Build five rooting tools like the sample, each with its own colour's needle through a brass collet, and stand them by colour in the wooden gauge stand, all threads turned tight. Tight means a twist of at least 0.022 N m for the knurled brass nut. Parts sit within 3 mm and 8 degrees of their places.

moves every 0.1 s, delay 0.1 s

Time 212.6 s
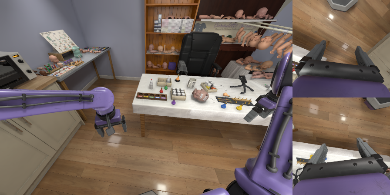C541 R645607330500600500403500476094e577522289 L463612314500600500403500476094e418519253 E486540

hold
R499501500
R495504503500501501500
R487510507500501504500
R477518512499502507500e505503502
R466526517498503509500e507504503
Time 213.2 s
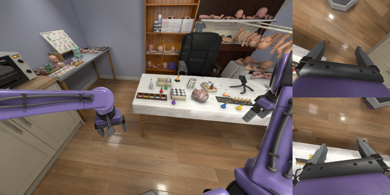C541 R642609332497600500403498477094e578523290 L463612314500600500403500476094e419519253 E486540

R454532521498505512500e509506504
R441535524497505514500e509507505
R429537525496506517500e511509505
R417535525495506519500e513510506
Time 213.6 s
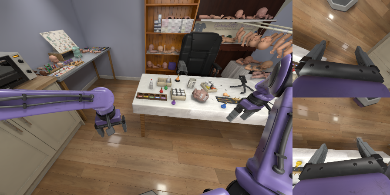C541 R625620339483598497403482483094e581525292 L463612314500600500403500476094e418519253 E486540

R406531523493507520500e514511506
R397525518491506521500e515512505
R391518509487505521500e517514505
R390511496484502520500e519515505
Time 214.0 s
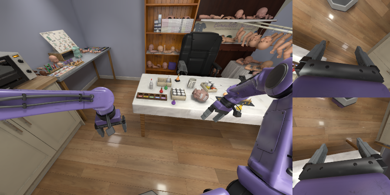C541 R591631347459591490409458493094e586529294 L463612314500600500403500476094e418519253 E486540

R395505482481497517500e522518505
R408502467479491511500e526522505
R429501453479484504500e530527504
R453501448483479496500e533530502
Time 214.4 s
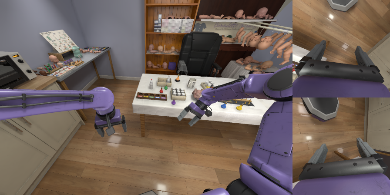C541 R555634340445577467418442501094e594537296 L463612314500600500403500476094e419519253 E486540

R476502454491476490500e534532499
R492501469500478486500e533533497
R502500486508482483500e531532494
R508497502514488483500e528530492
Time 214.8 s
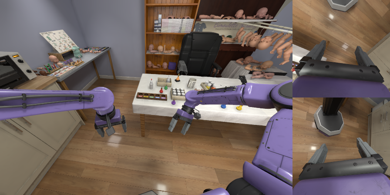C541 R546635325467578447414453483094e605548295 L463612314500600500403500476094e418519253 E486540

R511494515519493483500e525528491
R514490525523499485500e523526489
R515487530524503486500e521524488
R516484532524506488500e518521488
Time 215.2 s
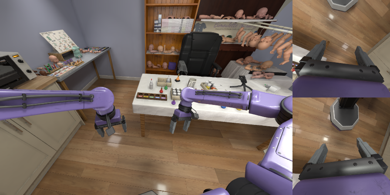C541 R550632330488593466408477468094e614557291 L463612314500600500403500476094e419519253 E486540

R515483530522507490500e514515489
R513483527520507493500e511512490
R511486522516507495500e508511493
R508489515511505497500
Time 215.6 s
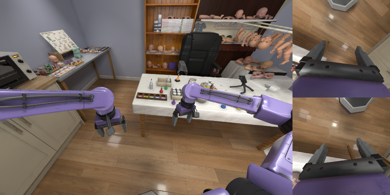C541 R555627340497599490404494472094e617561289 L463612314500600500403500476094e418519253 E486540

R505494508506503498500
hold
hold
R500500500
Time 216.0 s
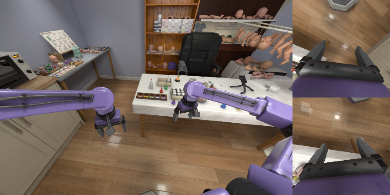C541 R557624344500600500403500476094e619563287 L463612314500600500403500476094e418519253 E486540

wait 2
L491501497500500500460
L478503493500500500460
L458506487500500500460
L442508482500500500472e461505473
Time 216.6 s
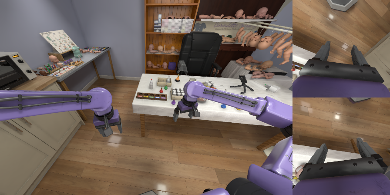C541 R557624344500600500403500476094e619563287 L458612312500600500403500476053e414519250 E486540

L431509479e454509466
L427510477e454513462
L425511477e457516459
L425511476e460519457
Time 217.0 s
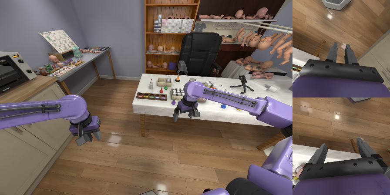C541 R558624344500600500403500476094e619563287 L434616305501600500403501476026e398523237 E486540

L424511476e463522457
L426510477e464529457
L436509480e453554459
L448508483e446581462
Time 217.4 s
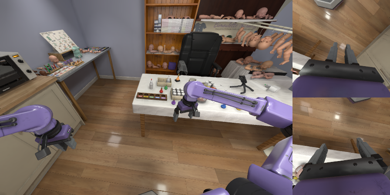C541 R557624344500600500403500476094e619563287 L407619297501600500403501476026e383535221 E486540

L454507487e451597467
L451507487
L444508485
L442509483e494590478
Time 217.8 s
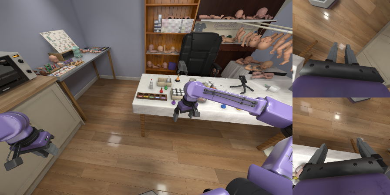C541 R558624344500600500403500476094e619563287 L391622292501600500403501477026e369571210 E486540

L450508484e502559485
L464506487e504530489
L481502493e502510495
hold
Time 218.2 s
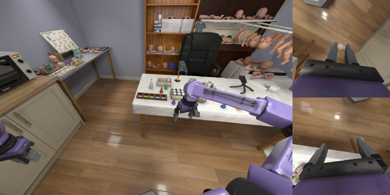C541 R558624344500600500403500476094e619563287 L375625287501600501403501476026e369588205 E486540

hold
hold
hold
B500500499
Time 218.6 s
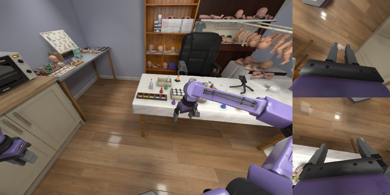C541 R557624344500600500403500476094e619563287 L374625287500600500403500476026e369587205 E486540

B500500493
L500500500 B501500484
B501500473
R501500500 L501500501 B501500464
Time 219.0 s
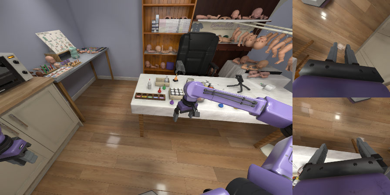C541 R558624344500600500403500476094e619563287 L374625287500600500403500476026e369588205 E486540

B501500455
R501500499 L501499501 B502500447
B502500440
R501500500 B503500434
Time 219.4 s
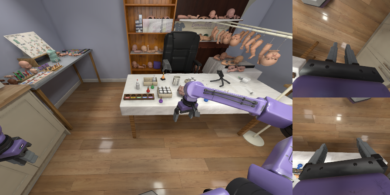C541 R558624344500600500403500476094e619563287 L374625287500600500403500476026e369587205 E486540

B503500429
B503500424
R501500500 B502500420
L501500500 B503500417
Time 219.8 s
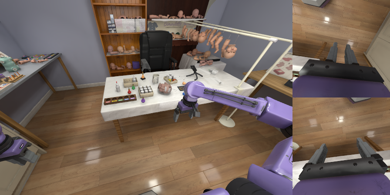C541 R558624344500600500403500476094e619564287 L374625287500600500403500476026e369587205 E486540

R501500499 B503500416
R500500500500501500500 B503500416
R500500500 B503500417
B503500419
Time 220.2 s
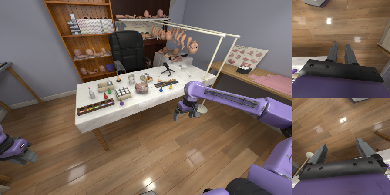C541 R558624344500600500403500477094e619564287 L374625287500600500403500476026e369587205 E486540

B503500423
B502500427
B502500433
B502500439
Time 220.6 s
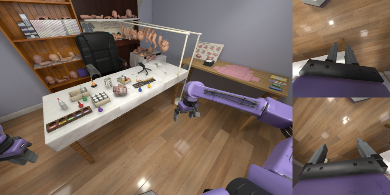C541 R558624344500600500403500477094e619564287 L374625287500600500403500476026e369586205 E486540

B502500447
R499500500 L499500499 B502500455
B502500463
R499500500500499500500 B501500472
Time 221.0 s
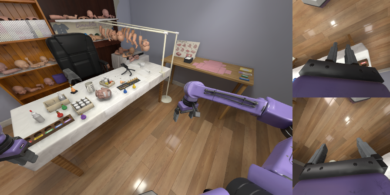C541 R558624344500600500403500477094e619564287 L374625287500600500403500476026e369587205 E486540

R499500500 B501500482
R498499500 L499500499 B501500492
L499500499 B504500497
B511500497
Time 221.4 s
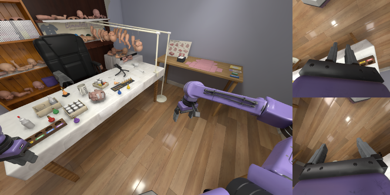C541 R557624344500600500403500476094e619563287 L373625287500600500403500476026e369587206 E486540

B520500494
B530500490
B539499486
B548499483
